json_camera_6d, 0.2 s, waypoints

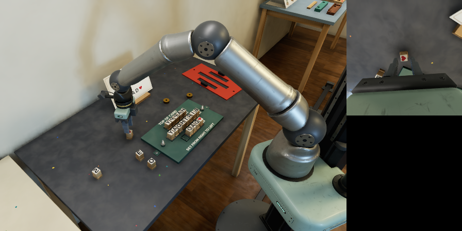R -182 45 1044, 0 74 67, 16 -66 73, 34. Base. Camera 786, 0 -74 -68
{"arm": {"position": [-0.182, 0.045, 1.044], "rotation": [-0.986, -0.109, 0.123, 0.164, -0.664, 0.729], "gripper": 0.034}, "base": [0.000, 0.000, 0.000]}

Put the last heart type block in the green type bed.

{"arm": {"position": [-0.182, 0.045, 1.043], "rotation": [-0.987, -0.111, 0.120, 0.163, -0.665, 0.729], "gripper": 0.034}, "base": [0.000, 0.000, 0.000]}
